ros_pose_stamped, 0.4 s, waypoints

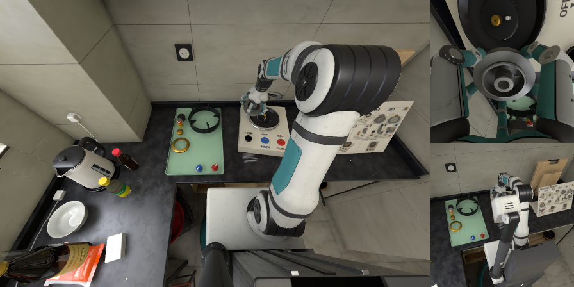R 623 -38 179, 22 -2 -98, -31 95 -9, 100, tips 0 -56 146, 56 -18 146, 35 49 147, -33 47 146, -52 -17 146. Base. Camera 11 186 759, 53 -1 -85, -1 -100 0
pose: {position: {x: 0.6229, y: -0.0381, z: 0.1793}, orientation: {x: -0.159, y: 0.981, z: -0.026, w: 0.108}}
gripper: {position: 0.0995}
thumb: {thumb_x: 0.0000, thumb_y: -0.0555, thumb_z: 0.1463}
index: {index_x: 0.0559, index_y: -0.0179, index_z: 0.1464}
middle: {middle_x: 0.0354, middle_y: 0.0487, middle_z: 0.1466}
ring: {ring_x: -0.0335, ring_y: 0.0469, ring_z: 0.1465}
little: {little_x: -0.0524, little_y: -0.0169, little_z: 0.1464}
base: {forward: 0.0000, left: 0.0000, turn_left: 0.000}

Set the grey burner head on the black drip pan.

pose: {position: {x: 0.6304, y: -0.1236, z: 0.1591}, orientation: {x: -0.193, y: 0.981, z: -0.012, w: 0.019}}
gripper: {position: 0.0847}
thumb: {thumb_x: 0.0000, thumb_y: -0.0338, thumb_z: 0.1416}
index: {index_x: 0.0239, index_y: -0.0063, index_z: 0.1394}
middle: {middle_x: 0.0147, middle_y: 0.0212, middle_z: 0.1397}
ring: {ring_x: -0.0131, ring_y: 0.0183, ring_z: 0.1379}
little: {little_x: -0.0224, little_y: -0.0042, little_z: 0.1375}
